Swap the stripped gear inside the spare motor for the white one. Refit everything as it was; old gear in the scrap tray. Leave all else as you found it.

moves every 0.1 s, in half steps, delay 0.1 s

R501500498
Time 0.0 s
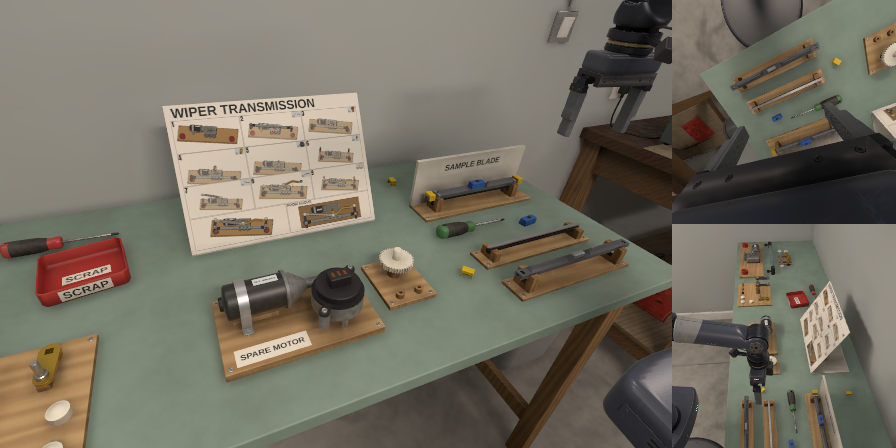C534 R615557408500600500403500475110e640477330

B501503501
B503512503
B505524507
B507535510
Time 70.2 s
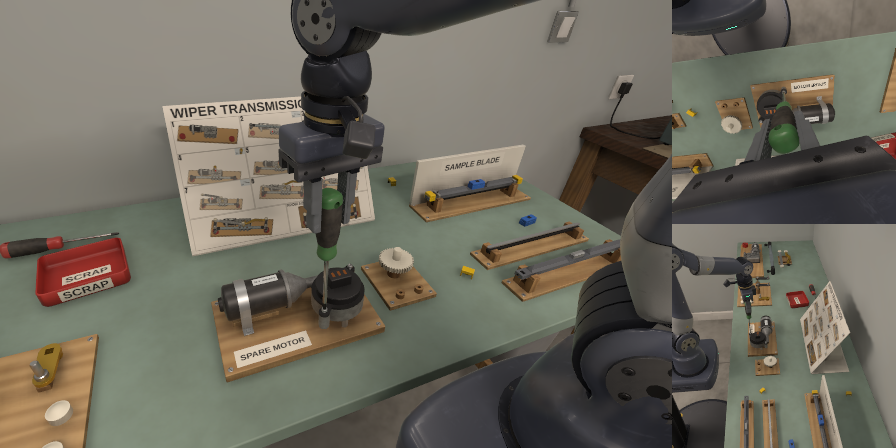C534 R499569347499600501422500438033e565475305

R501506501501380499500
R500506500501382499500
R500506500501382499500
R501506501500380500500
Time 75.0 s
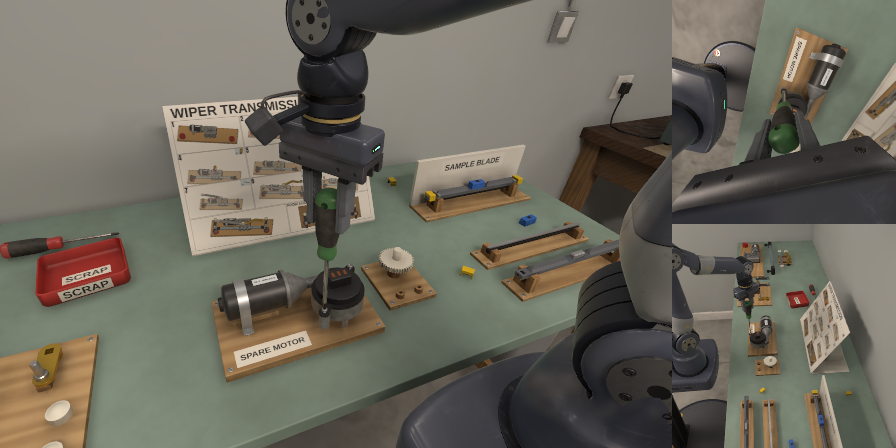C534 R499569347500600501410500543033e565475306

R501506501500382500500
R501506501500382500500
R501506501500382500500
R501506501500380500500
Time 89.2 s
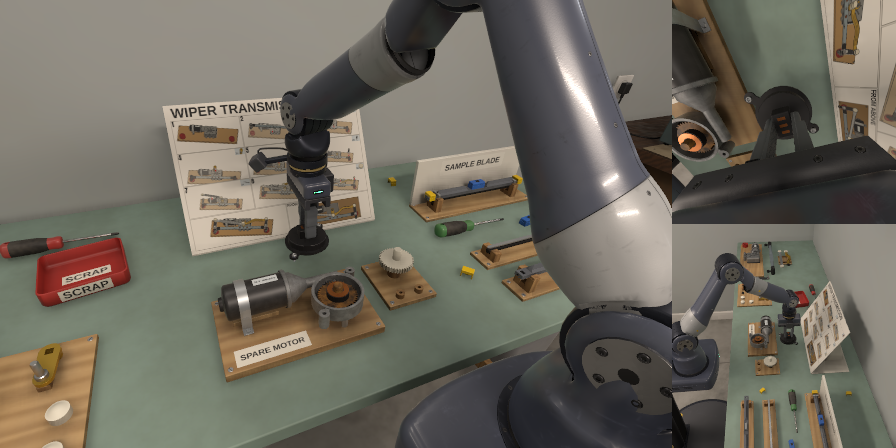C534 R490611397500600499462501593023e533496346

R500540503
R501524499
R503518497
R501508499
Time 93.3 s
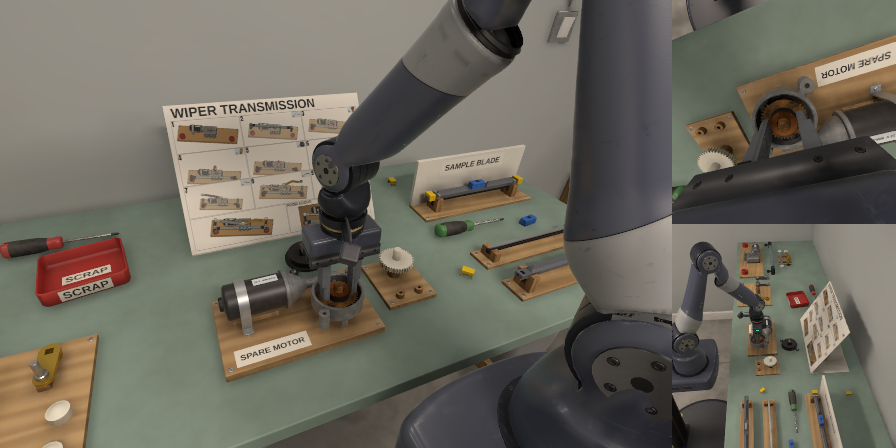C534 R505613360500600500407500462037e541484328

R503480500
R503470500
R504464502
R518458519
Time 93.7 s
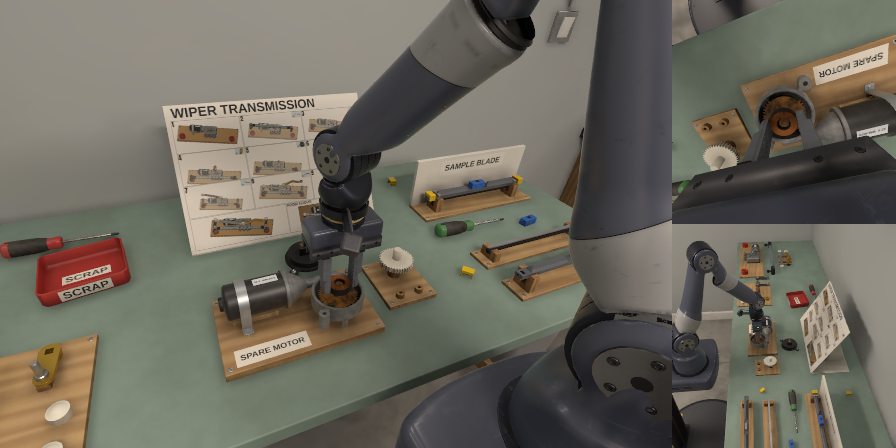C534 R505608360500600500407500462037e544483326

R537456539
R565472568
R584490588
R587498591
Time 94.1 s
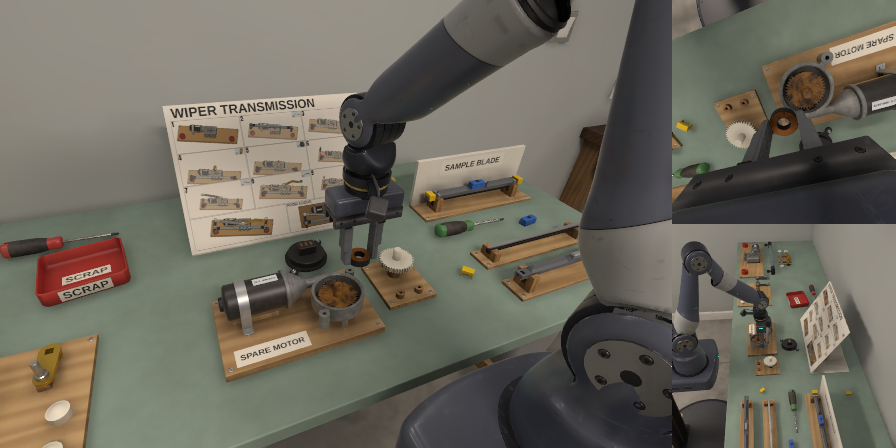C534 R515601371500600499407500462037e551480325

R580500581
R559502562
R541502543
R521500522
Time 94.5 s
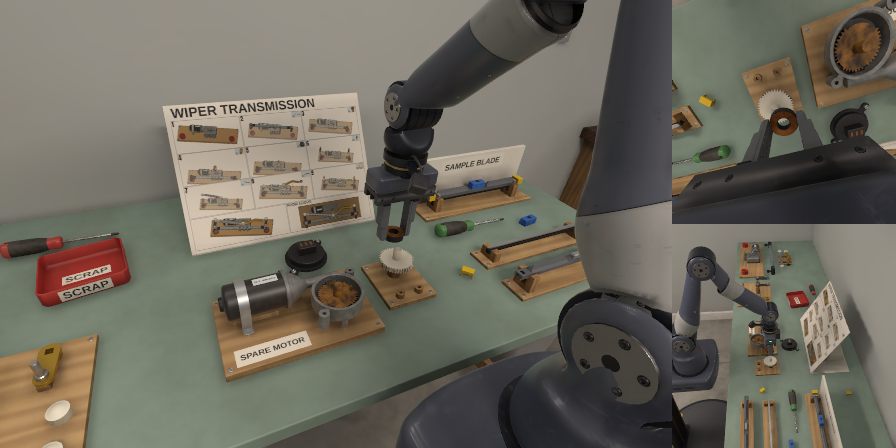C534 R530601387500600499407500462037e556482333

hold
hold
hold
hold
hold
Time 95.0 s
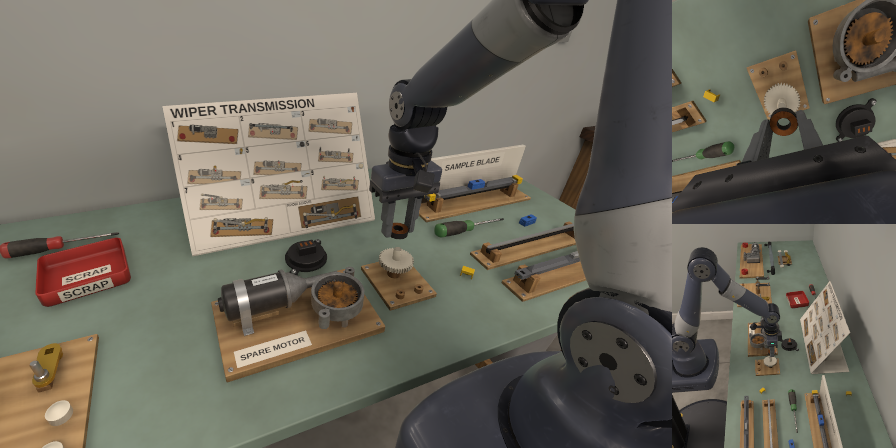C534 R532601389500600500407500462037e557482335

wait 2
R504522493
R509544489
R507546490
R504536496
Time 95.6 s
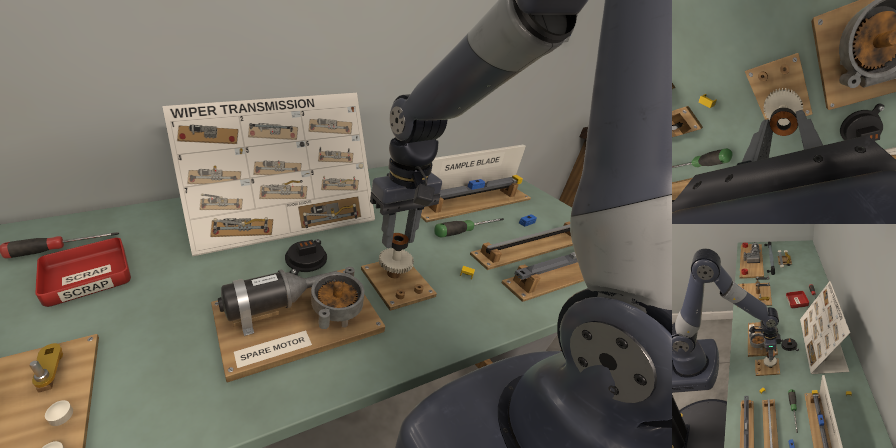C534 R532607388500600499407500462037e556483337

R503532497
R501528499
R500516500
hold
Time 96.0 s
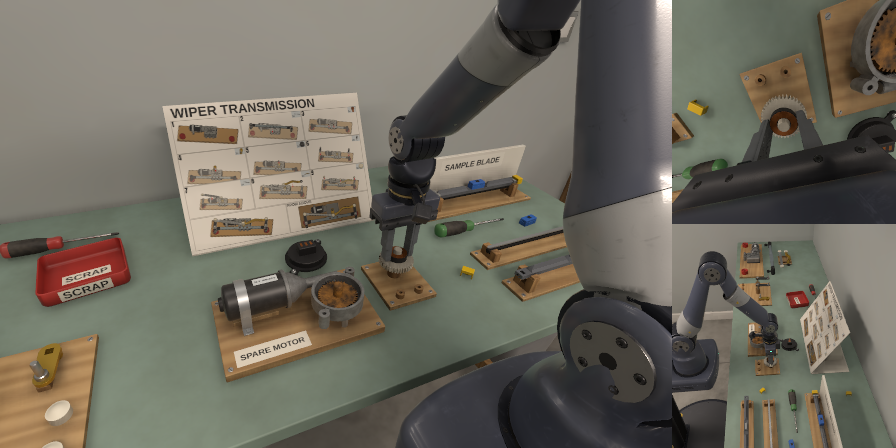C534 R533614387500600500407500462037e553486342

hold
R501500499501500501513
hold
hold
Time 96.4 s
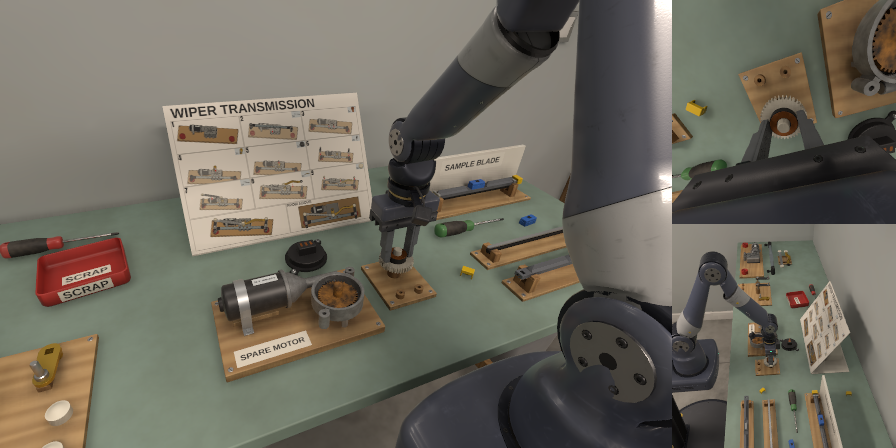C534 R533614387500600500407500462043e553486342

hold
R503496500
R503484500
R500466500
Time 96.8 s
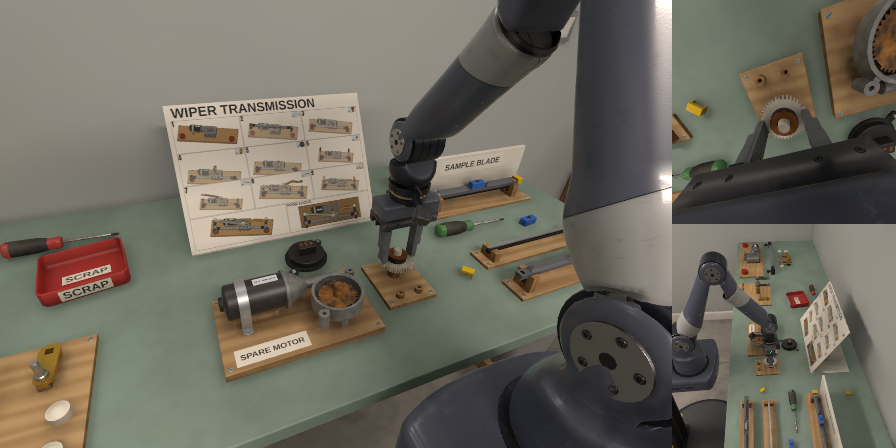C534 R533614387500600500407500462050e553486342

R497448497
R490438490500500500484
R465454464
R436476436
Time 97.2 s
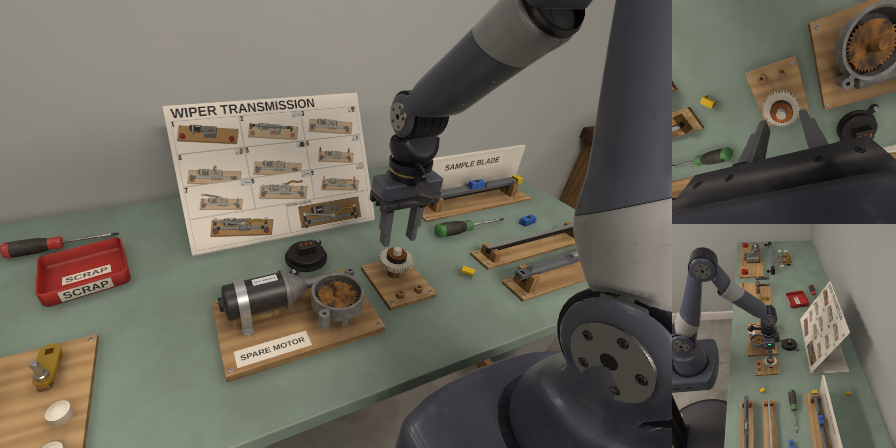C534 R531602386500600501407500462040e556482335

R420492422
R418498420
R429500429
R440500441
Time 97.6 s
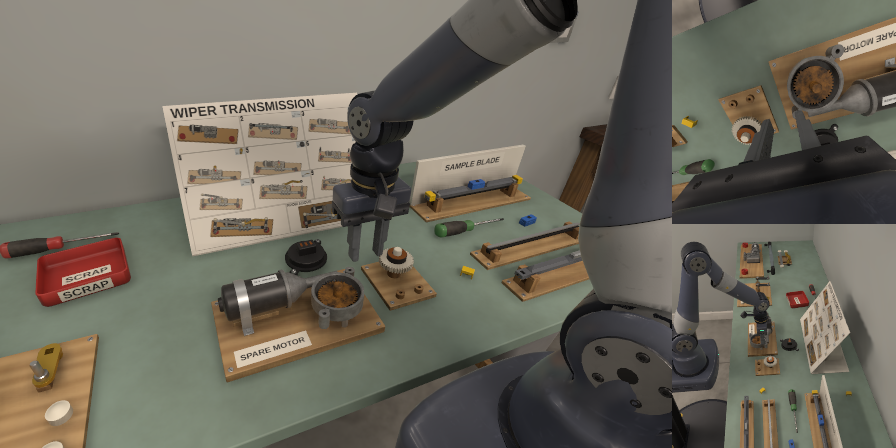C534 R514601369500600501407501462034e552480326

R454500455
R471500470
R486500486
R496500496
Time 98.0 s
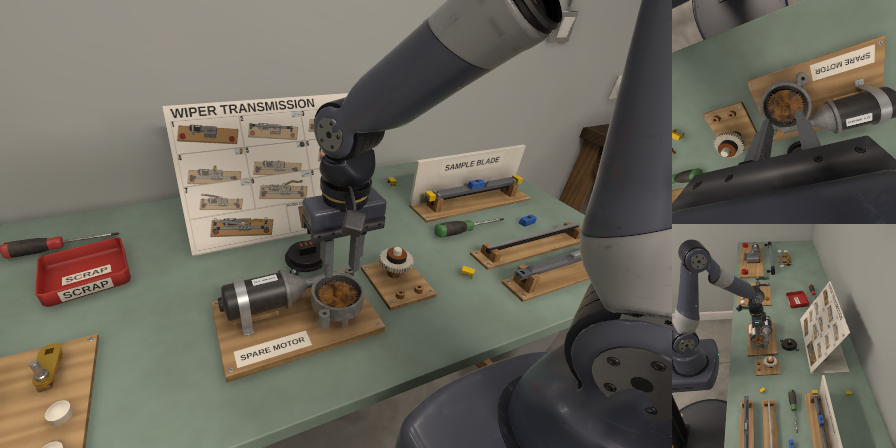C534 R505601360500600501407500462034e549480322

hold
hold
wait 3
R504498502
hold
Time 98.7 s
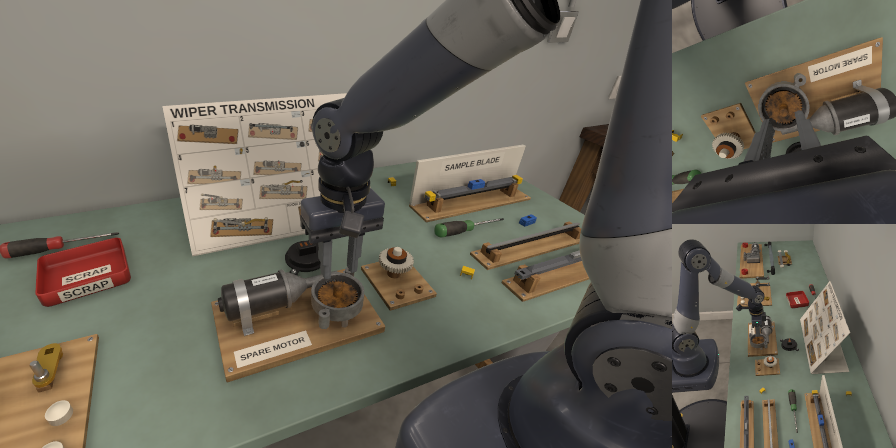C534 R504601360500600500407500462034e548480322

hold
hold
R500524500
R500548500
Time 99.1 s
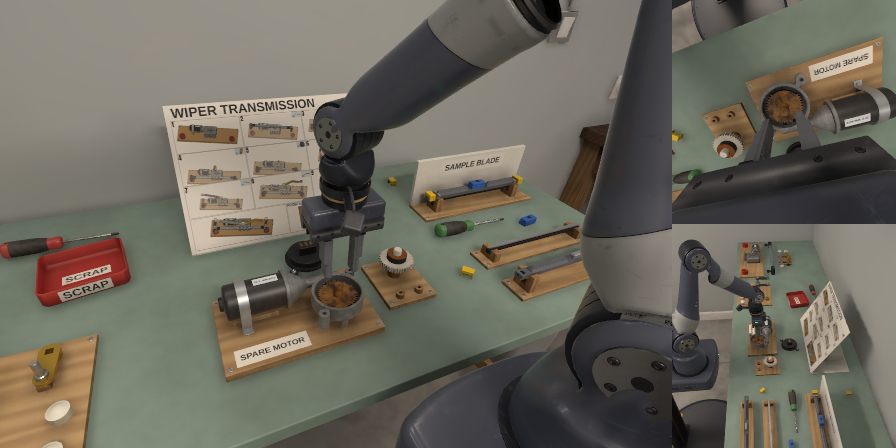C534 R505601360500600500407500462034e549480322

R501550499
R503540500
R503522500
hold
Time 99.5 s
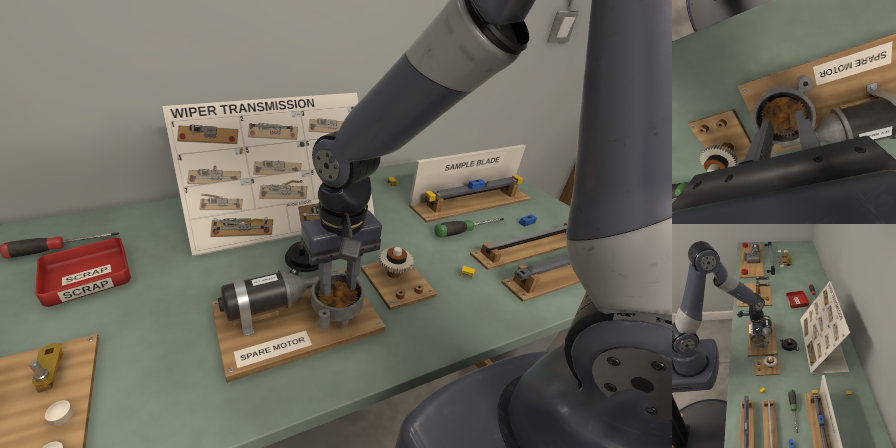C534 R505611360500600500407500462034e542483327

hold
R501498499500500500466
hold
hold
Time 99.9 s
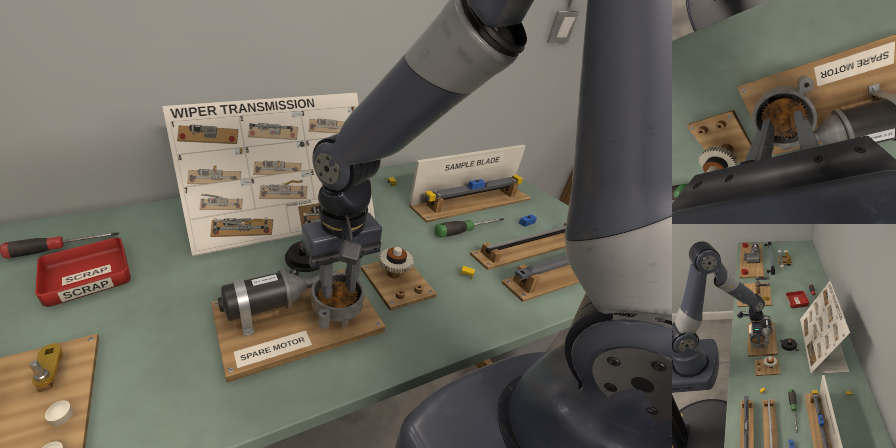C534 R505612360500600500407500462027e542484328

hold
hold
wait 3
R501490501
R501482501
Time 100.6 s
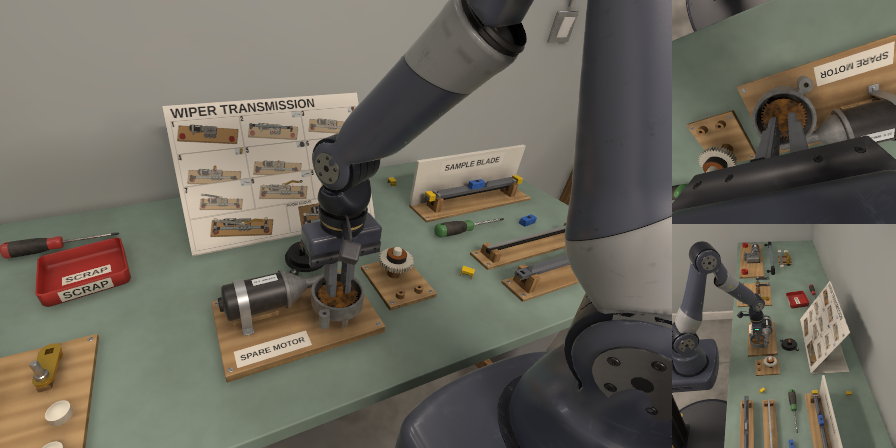C534 R504612360500600500407500462015e542484328

R503468500
R503458500
R503444500
R499436501500498500500
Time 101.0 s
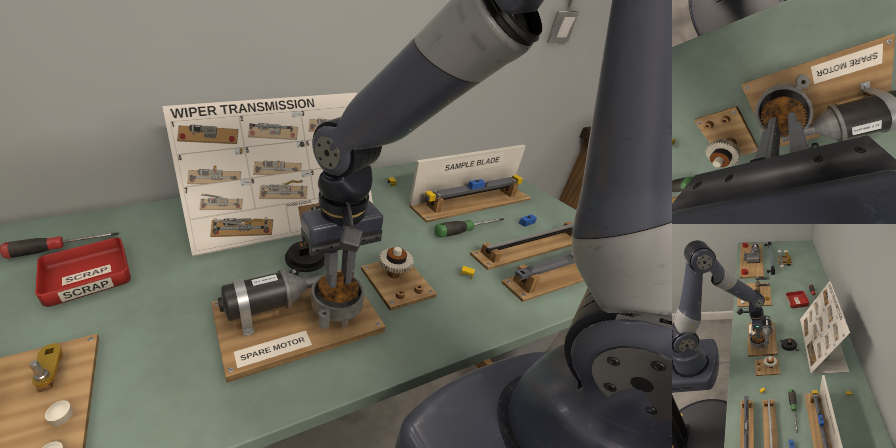C534 R504605360500600500407500462015e546481324

R483432502501496501500
R459438506504490502500
R422464514508482503500
R388490522511476506500
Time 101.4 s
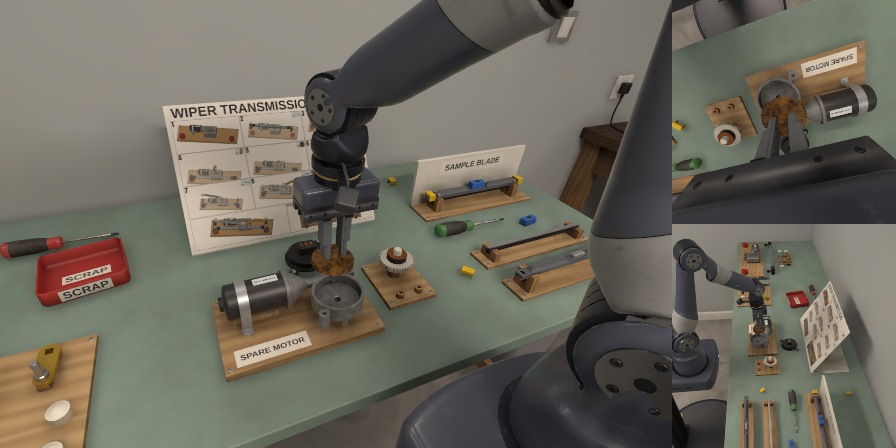C534 R500591361499600502409500459015e551478318

R374504524513474507500
R374504524513474510500
R374504524514474512500
R369504523512472513500
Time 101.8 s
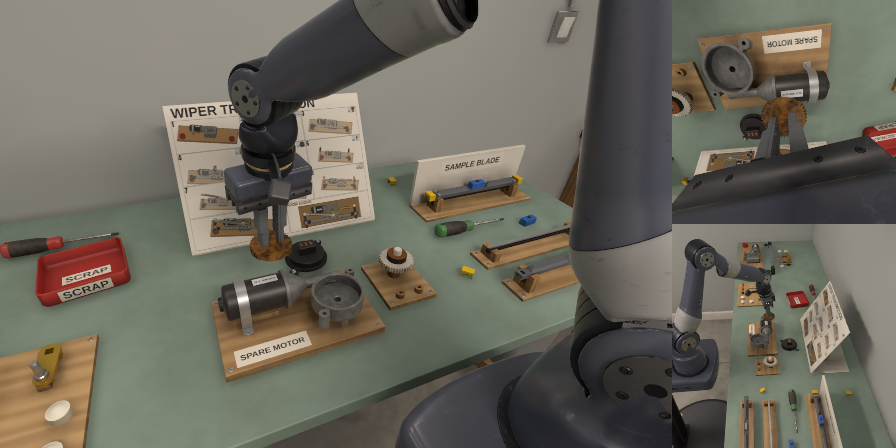C534 R474590366494599510418501443015e537484323

R374502521511472512500
R375502523511474512500
R372502523511474514500
R369502523511472514500
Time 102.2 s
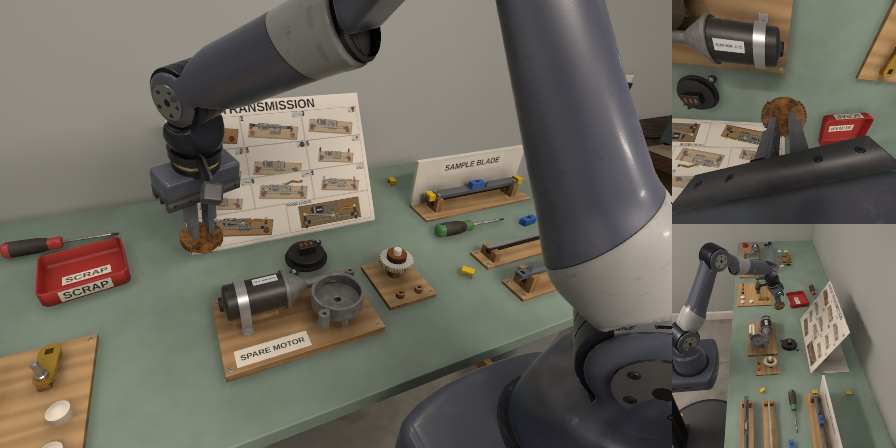C534 R445591371483597516431500427015e522494327

R372502523510472513500
R374502521508474514500
R371504521509474519500
R379510521512476521500
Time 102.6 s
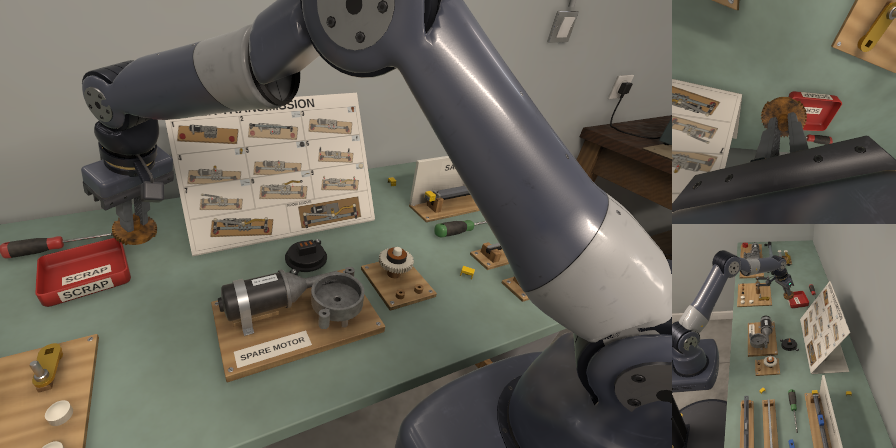C534 R416592375471594518448500415015e507509331

R406526521514482529500
R439538517515490533500
R466534513513496531500
R483526508511500523500
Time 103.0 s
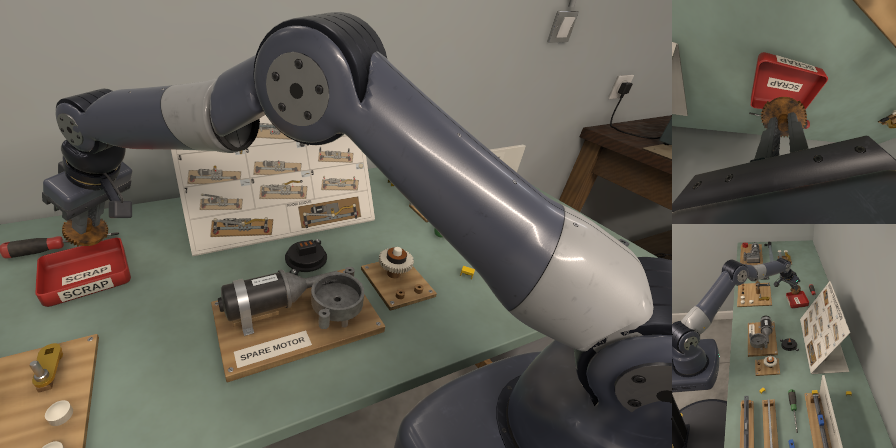C534 R395598379451585521460500408015e498522334

R496512504507502513500
R501504501501500504500
hold
hold
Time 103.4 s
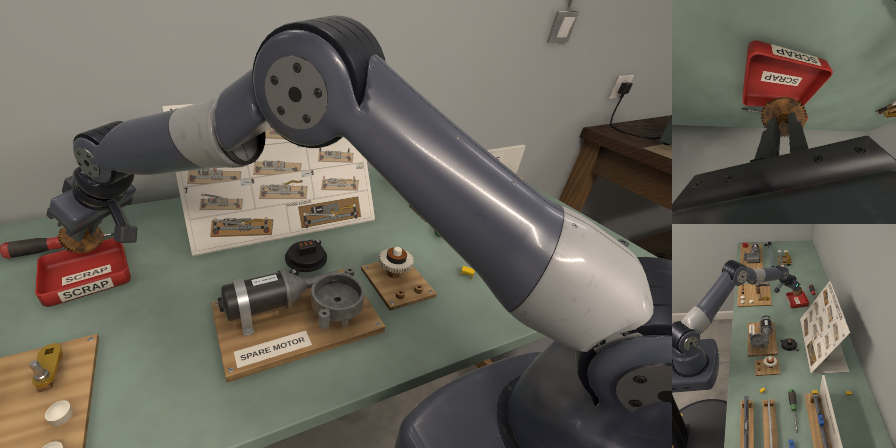C534 R392602380443578525460500408015e498523334

R496522498
R489548494
R486556494
R490546496
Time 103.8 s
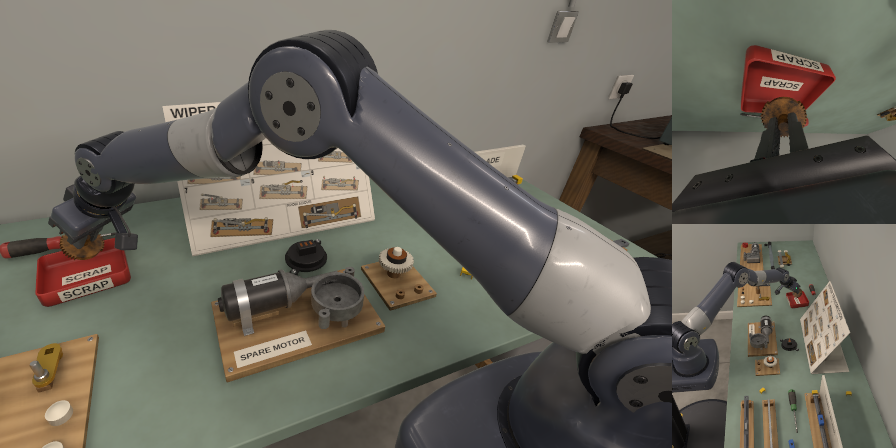C534 R391608380443578525460500408015e496527334

R497536497
R500528497
R501514499
hold
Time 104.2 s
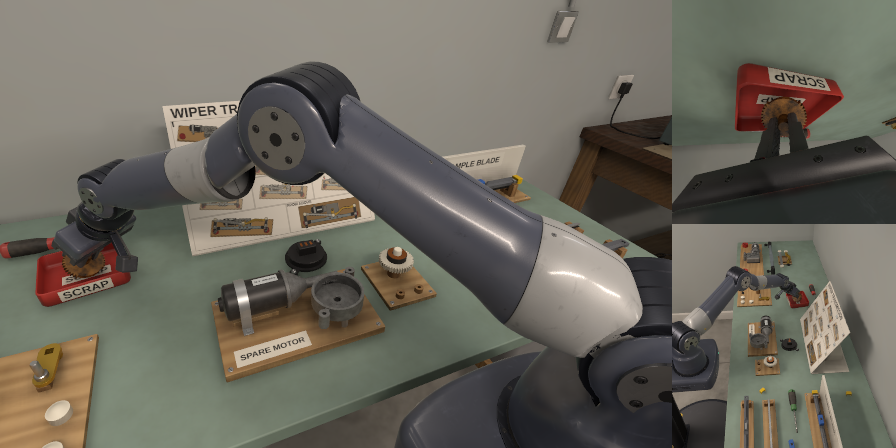C534 R389617379443578525460500408015e493533335

hold
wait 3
R503496497
hold
hold
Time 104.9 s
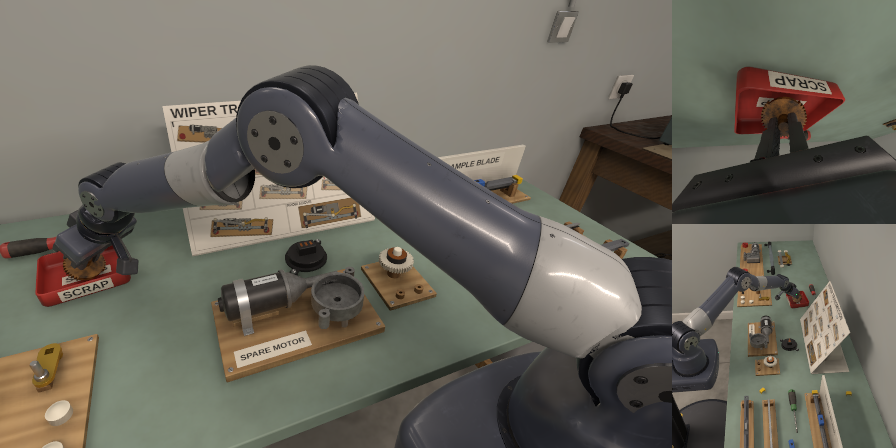C534 R389617379443578525460500408015e493533335

hold
R503496500500500500517
hold
hold
hold
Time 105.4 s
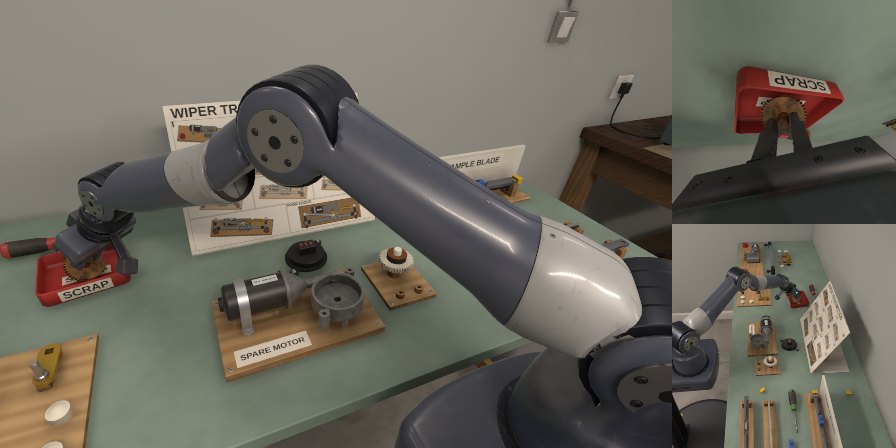C534 R389617379443578525460500408025e493533335

hold
hold
R504490499
R504478499
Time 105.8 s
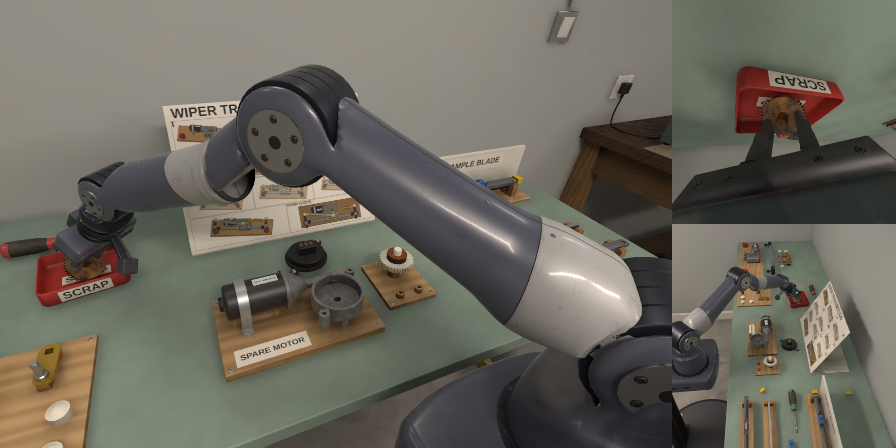C534 R389617379443578525460500408032e493533335

R507458499500502500500
R518436499499504499500
R552438503496510493500
R602468508492520483500
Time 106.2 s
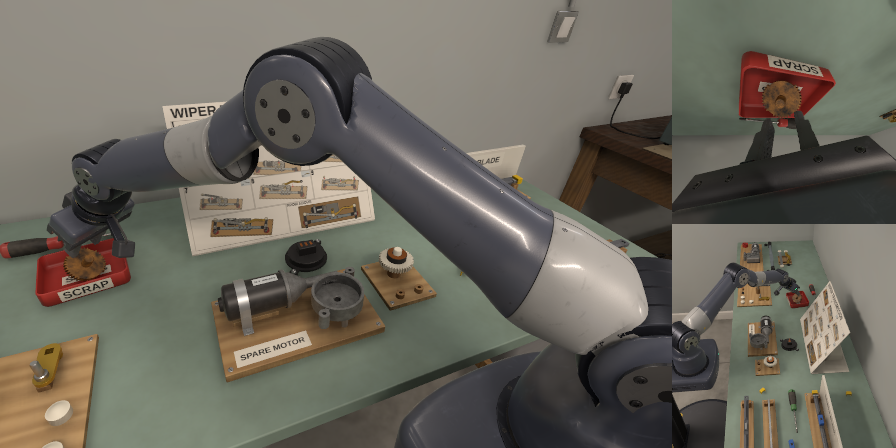C534 R392606379444579526458500409032e496527334

R636488509488528479500
R646496507485530478500
R648496507485528478500
R646498507486526480500
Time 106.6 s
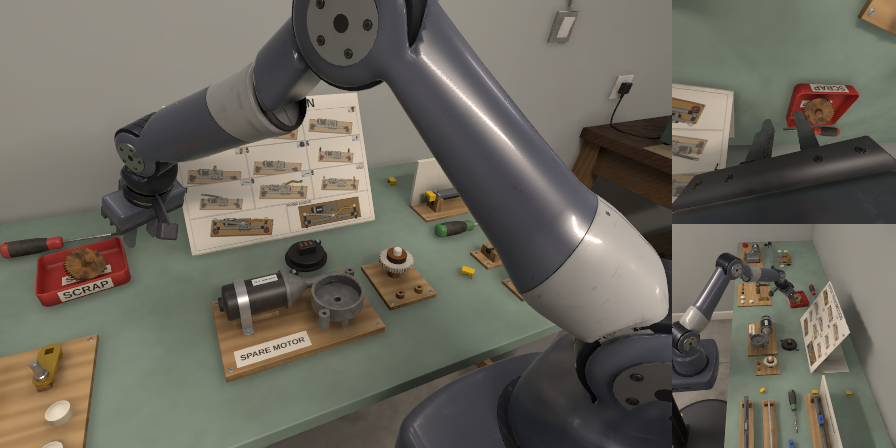C534 R421604381462588527441499419032e507510333

R646496507486526483500
R646496507485524484500
R646496507485522484500
R644496506486522486500
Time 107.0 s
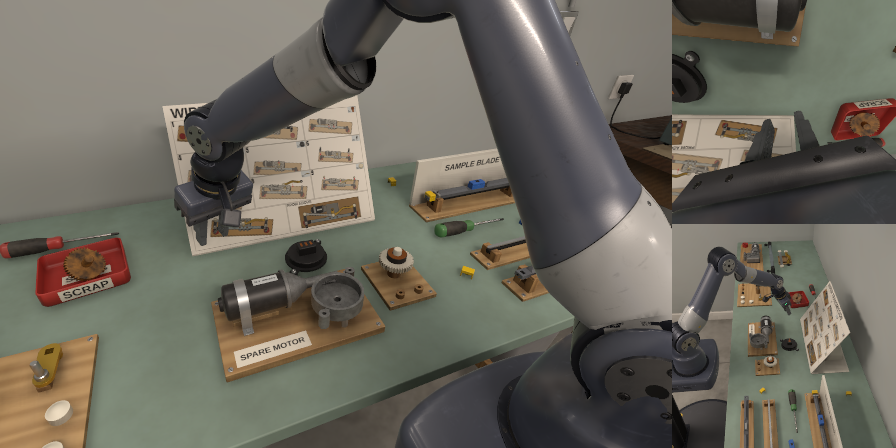C534 R452603383478595523427499432032e520497333

R644496506485522487500
R643496505483522488500
R646496507483520488500
R644496506486518488500
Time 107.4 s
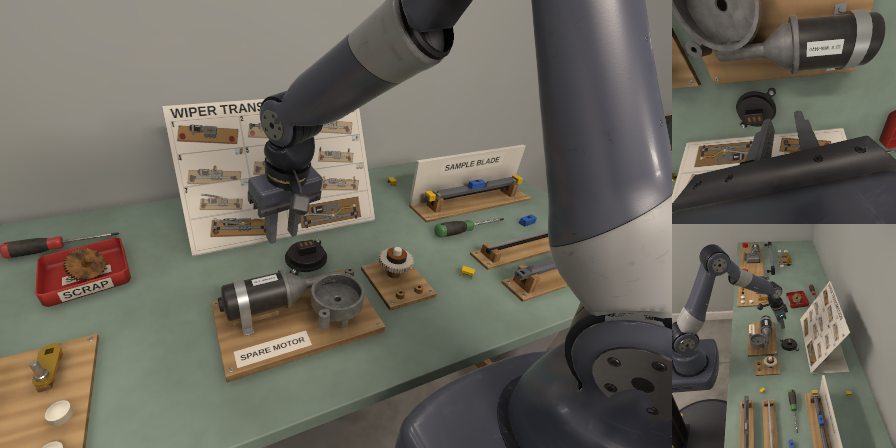C534 R482602385489598515417499444032e535489333

R644494506487518490500
R641494506487518493500
R630496506489514494500
R620496504489512494500
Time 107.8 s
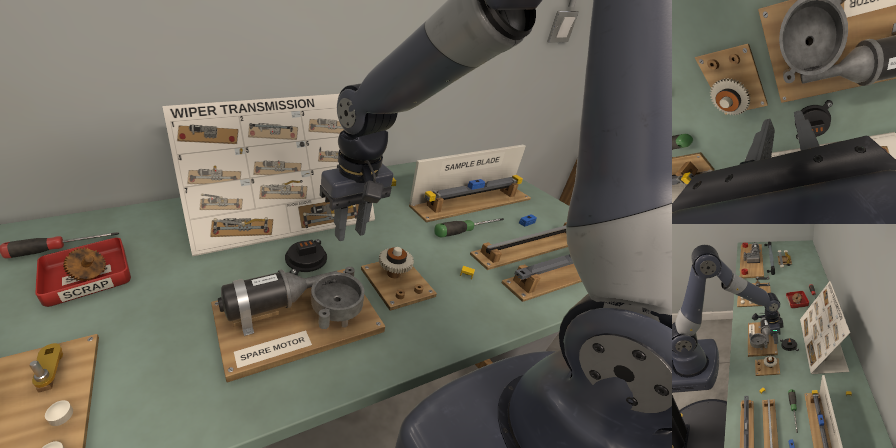C534 R513601386496600506410499456032e548483333

R600496504492510494500
R573496504494508497500
R544498502497504497500
hold
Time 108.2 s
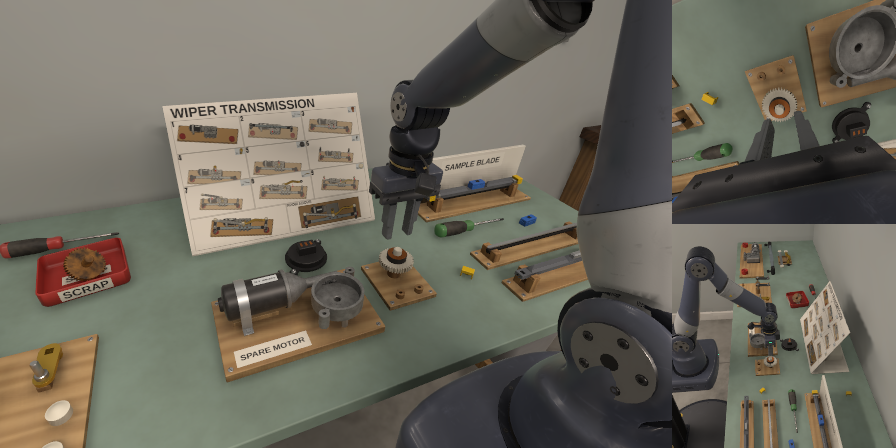C534 R532600387499600500408499462032e557481333

R503500500
hold
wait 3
R501502501
hold
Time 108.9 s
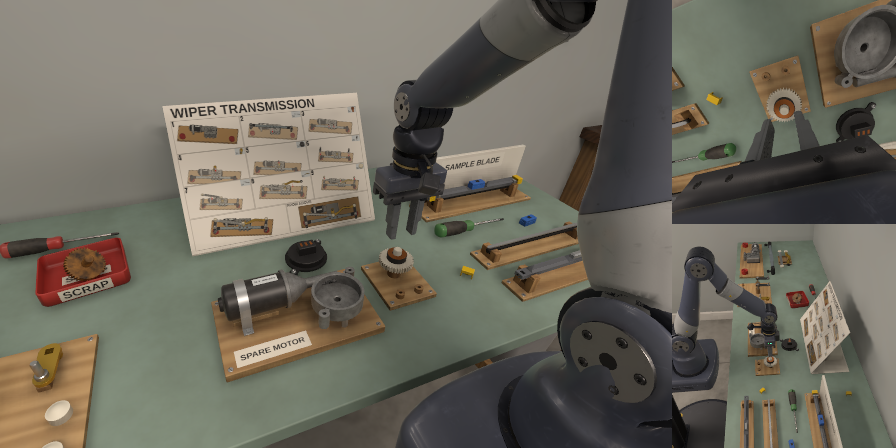C534 R533600387500600500408500462032e558481333

hold
hold
R500522500
R501544501
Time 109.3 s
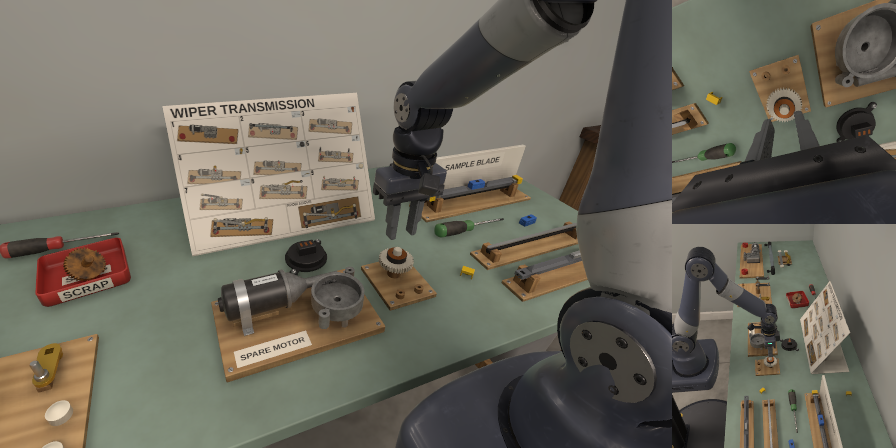C534 R533601387500600500408500462032e558481333

R501548501
R501536499500502500500
R501520499
R501506499
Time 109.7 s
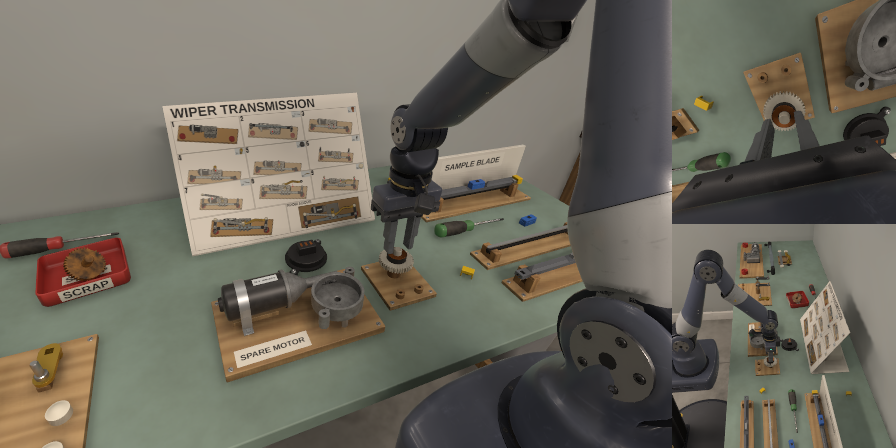C534 R533610388500600500407500462032e555485339

hold
R501498499500500500468
hold
hold
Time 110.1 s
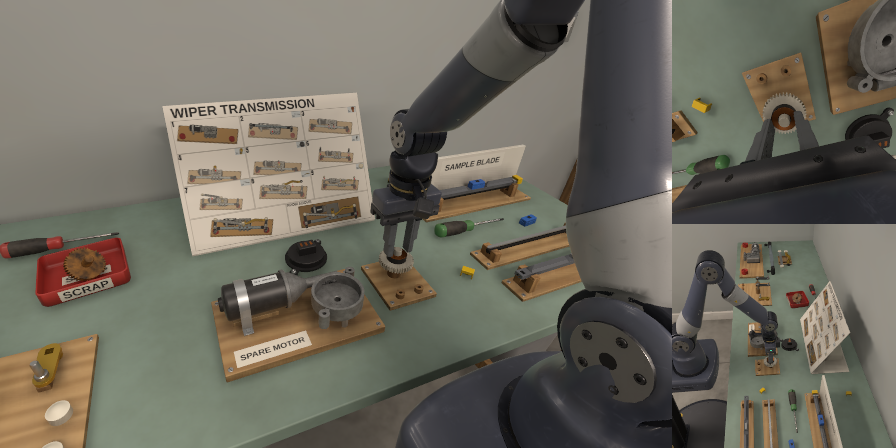C534 R533611387500600500407500462027e554485340

hold
hold
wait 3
R500492500
R500482500
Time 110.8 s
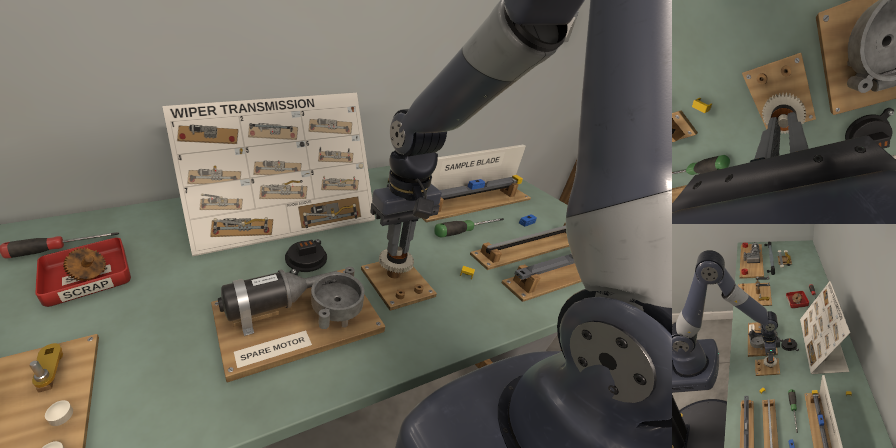C534 R533611387500600500407500462015e554485340

R501468499
R501456499
R501448499
R499446496
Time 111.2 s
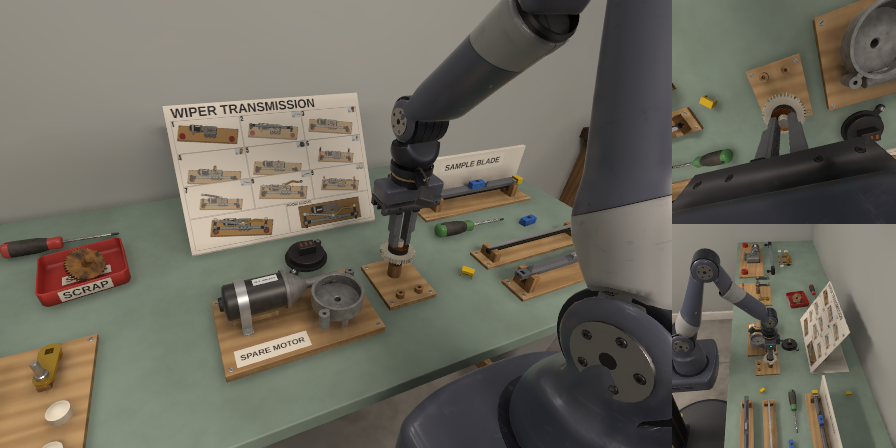C534 R533605387500600500407500462015e556483336

R476456475
R449472449
R427488429
R417496419
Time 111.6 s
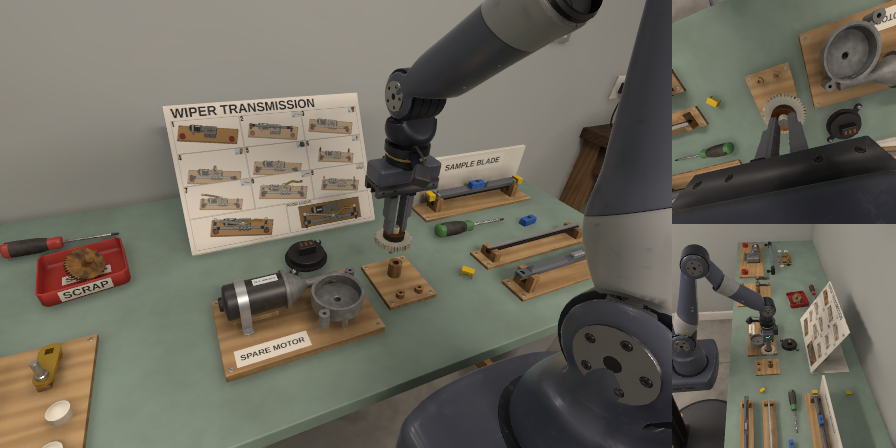C534 R527595382500600500407501462015e557479327

R420498419
R429500429
R447500448
R464500465
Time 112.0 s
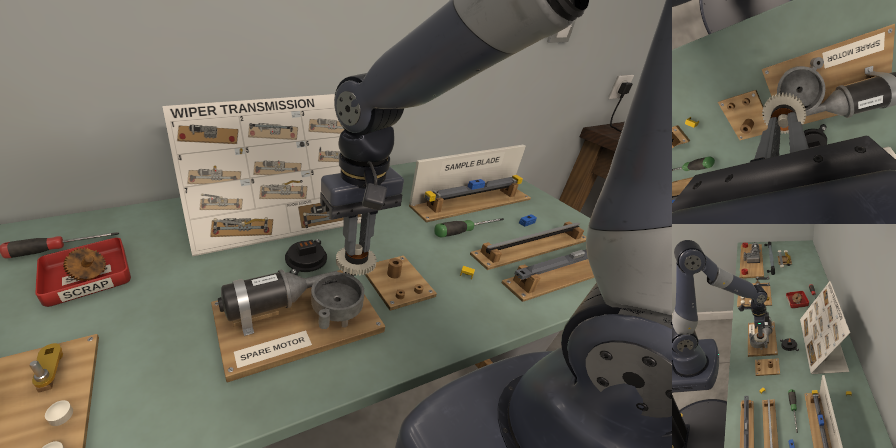C534 R510595365501600501407501462015e553478320

R482500481
hold
R501498499499500501500
hold
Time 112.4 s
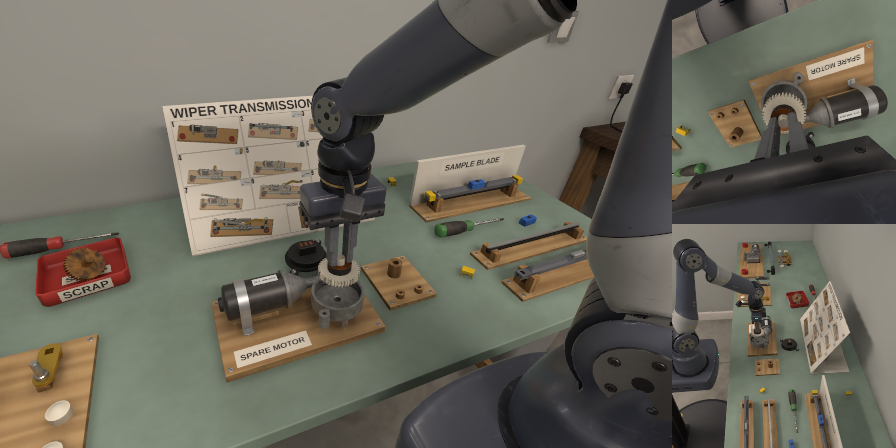C534 R504595360500600500407500462015e551479319

hold
R503518503
R503536503
R501538501
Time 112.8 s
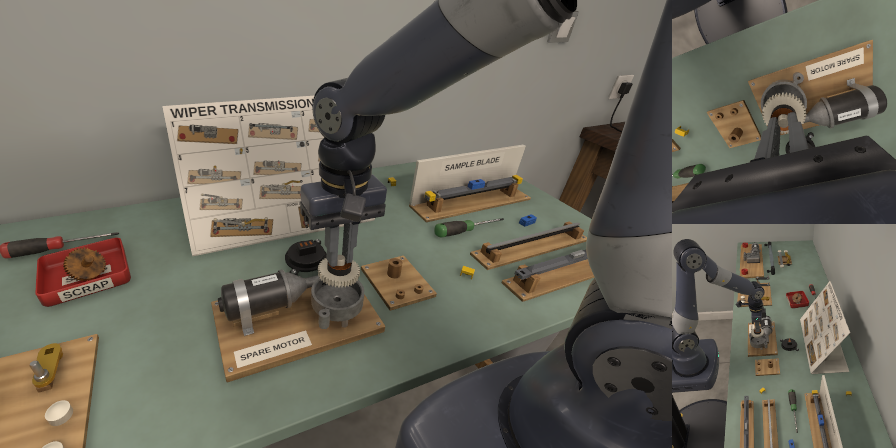C534 R504596360500600500407500462015e551479320

R501530501
R503526500
R503526500
R500528500
